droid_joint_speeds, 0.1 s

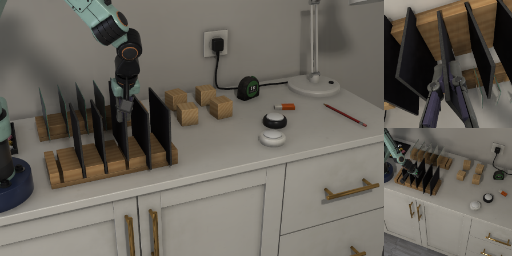R joints 32 25 6 122 -27 42 -99, 295 -37 156, 0 42 -91, -100 0 0, 4. Camera 80 -998 604, 33 83 -44, 93 -37 -1

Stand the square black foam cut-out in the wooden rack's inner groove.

[-0.02, 0.05, -0.01, 0.03, 0.03, -0.08, -0.04, 1.00]
